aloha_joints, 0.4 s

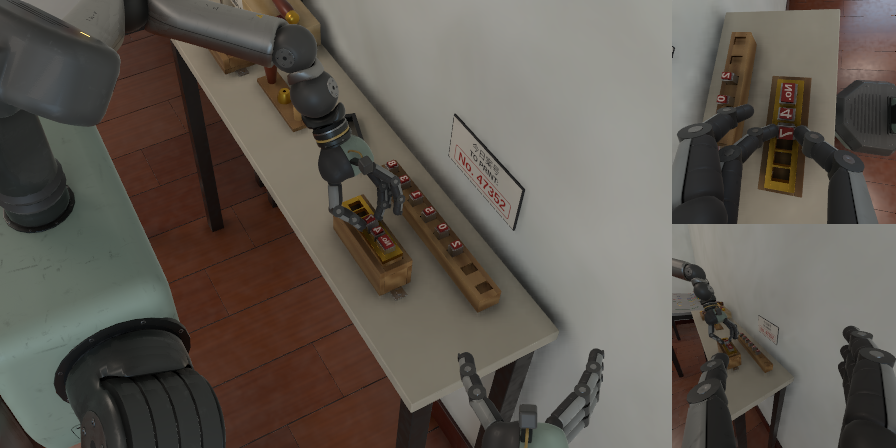R joints -26 53 31 125 -38 24 137, 493 -276 1142, 63 77 -7, 77 -61 20, 126, tips 0 -75 145, 23 74 147, 0 74 147, -23 74 147. L joints 70 60 -83 107 -53 3 134, 528 176 927, 17 -52 -84, -99 -6 -16, 17, tips 0 21 145, 23 -42 147, 0 -14 147, -23 -42 147. Torso joints 782. Base. Camera 82 -603 1989, 28 57 -77, 89 -45 -1
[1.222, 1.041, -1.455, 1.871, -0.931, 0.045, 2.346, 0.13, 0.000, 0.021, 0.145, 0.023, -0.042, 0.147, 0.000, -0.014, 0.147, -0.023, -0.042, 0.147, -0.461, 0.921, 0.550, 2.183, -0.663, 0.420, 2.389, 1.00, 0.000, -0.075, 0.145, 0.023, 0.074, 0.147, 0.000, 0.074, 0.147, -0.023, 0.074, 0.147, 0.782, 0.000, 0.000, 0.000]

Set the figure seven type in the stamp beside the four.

[1.307, 0.898, -1.486, 1.778, -1.136, 0.024, 2.425, 0.03, 0.000, 0.018, 0.144, 0.023, -0.043, 0.147, 0.000, -0.011, 0.145, -0.023, -0.043, 0.147, -0.461, 0.921, 0.550, 2.183, -0.664, 0.420, 2.389, 1.00, 0.000, -0.075, 0.145, 0.023, 0.074, 0.147, 0.000, 0.074, 0.147, -0.023, 0.074, 0.147, 0.782, 0.000, 0.000, 0.000]
